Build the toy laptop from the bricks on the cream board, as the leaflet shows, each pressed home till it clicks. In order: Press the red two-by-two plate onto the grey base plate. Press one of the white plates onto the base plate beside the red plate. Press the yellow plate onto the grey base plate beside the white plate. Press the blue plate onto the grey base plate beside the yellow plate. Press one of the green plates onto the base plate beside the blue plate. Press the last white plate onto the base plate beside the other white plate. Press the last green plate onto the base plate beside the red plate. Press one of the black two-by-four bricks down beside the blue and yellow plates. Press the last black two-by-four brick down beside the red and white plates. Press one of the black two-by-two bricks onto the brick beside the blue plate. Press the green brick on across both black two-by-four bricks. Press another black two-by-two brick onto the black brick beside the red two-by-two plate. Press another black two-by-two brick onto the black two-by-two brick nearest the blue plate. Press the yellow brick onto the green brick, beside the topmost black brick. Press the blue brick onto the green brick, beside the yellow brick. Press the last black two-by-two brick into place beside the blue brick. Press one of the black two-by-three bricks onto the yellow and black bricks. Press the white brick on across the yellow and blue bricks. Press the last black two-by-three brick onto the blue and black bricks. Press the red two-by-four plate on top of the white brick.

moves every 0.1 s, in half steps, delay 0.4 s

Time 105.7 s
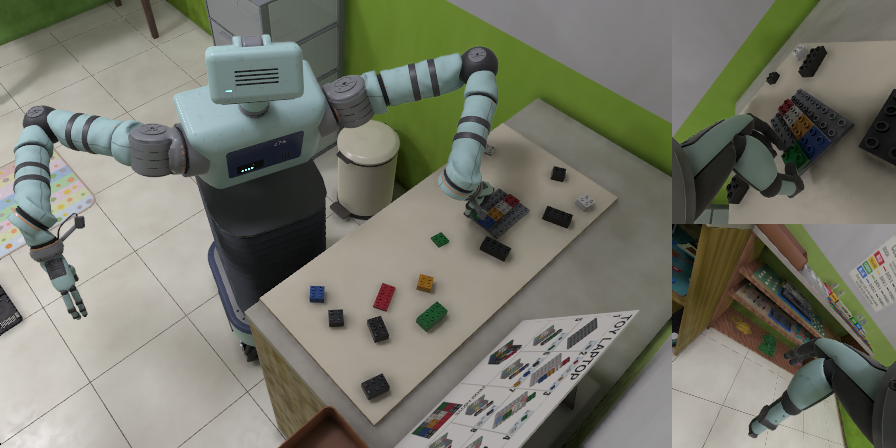C553 R358765402500600500541500409081t513490603i518589604m503590605e328721493 L588758458500600501426500433011t514479591i515446592m505463563e583693512

Li500505500
Lt499497500
Lt500496500
Lt500495500
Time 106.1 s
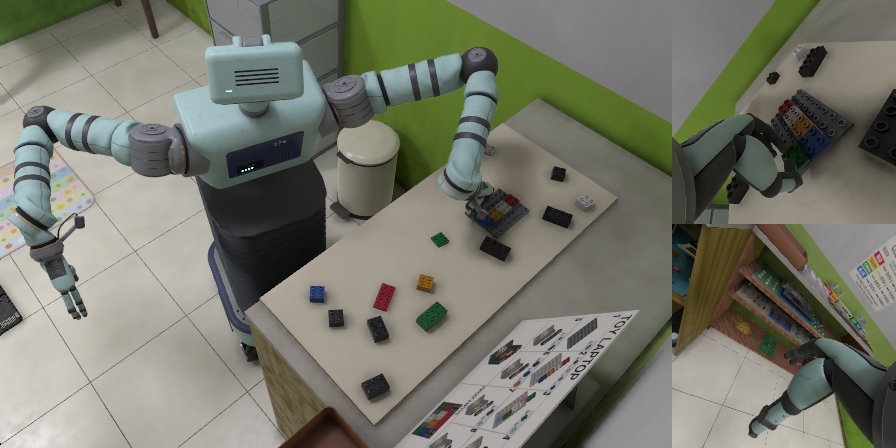C553 R358765402500600500541500409081t513490603i518589604m503590605e328721493 L588758458500600501426500433005t515475591i516452592m505463563e583693512

Lt500495500
Lt500495500
Lt500495499i500501499
Lt501497498i501504498m500500499
